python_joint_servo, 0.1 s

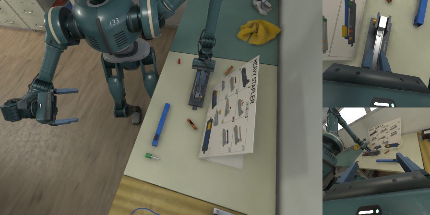R joints 47 31 -19 94 -62 85 -41, 460 -94 304, -14 97 -20, 98 11 -16, 110. L joints -5 131 -69 134 -91 -20 -5, 233 433 58, 49 -17 -85, -32 -95 0, 18. Torso joints 368. Base. Camera 800 290 851, -48 -8 -88, 3 99 -11
right.servo_j([0.819, 0.539, -0.340, 1.644, -1.088, 1.486, -0.709])
right.gripper.move(0.110)
left.servo_j([-0.080, 2.285, -1.207, 2.343, -1.581, -0.349, -0.079])
left.gripper.move(0.018)
torso.move(0.368)
base.move(0.000, 0.000, 0.000)

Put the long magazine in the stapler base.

left.gripper.move(0.033)
